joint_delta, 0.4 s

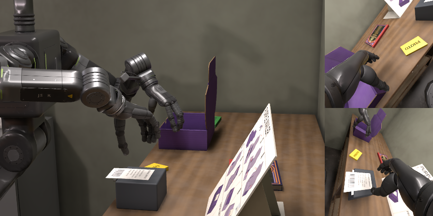R joints 54 96 -57 112 128 -47 -51, 377 -363 1017, 13 16 -98, 60 77 20, 60, tips 15 9 124, 21 84 125, 4 84 126, -12 85 122, -28 87 109. L joints 49 27 -51 120 39 -91 35, 423 39 956, 0 0 -100, -85 52 0, 94, tips 15 7 124, 21 -101 126, 4 -101 125, -13 -102 122, -28 -100 105. Torso joints 318. Base. Camera 513 -1616 1398, -5 97 -22, 100 5 -2

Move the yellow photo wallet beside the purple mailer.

R500500500501499501501501t500500500i500501500m500501500r500500500l500500500 L532335416421421472549499t500499500i500500500m500501500r500500500l500499499
